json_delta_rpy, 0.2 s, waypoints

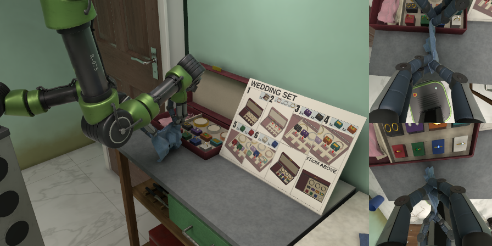R 498 -197 932, 2 7 -100, -37 -93 -8, 0, tips 0 -4 146, 12 4 147, -12 4 147. L 402 -160 923, 55 -14 -83, -36 -93 -8, 0, tips 0 6 146, 12 -5 148, -12 -3 147. Camera -424 -798 1514, 75 46 -47, 51 -86 -4

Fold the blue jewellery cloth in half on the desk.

{"right": {"position": {"x": -5.6, "y": -13.4, "z": -13.4}, "rotation": {"roll": 0.7, "pitch": -0.7, "yaw": 0.0}, "thumb": {"thumb_x": 0.0, "thumb_y": 16.3, "thumb_z": -8.8}, "index": {"index_x": 0.0, "index_y": -13.7, "index_z": -6.4}, "middle": {"middle_x": 0.0, "middle_y": -13.9, "middle_z": -7.1}}, "left": {"position": {"x": -5.8, "y": -12.8, "z": -13.3}, "rotation": {"roll": 0.8, "pitch": -0.2, "yaw": -0.3}, "thumb": {"thumb_x": 0.0, "thumb_y": -17.4, "thumb_z": -8.8}, "index": {"index_x": 0.0, "index_y": 15.1, "index_z": -7.2}, "middle": {"middle_x": 0.0, "middle_y": 14.8, "middle_z": -7.4}}}
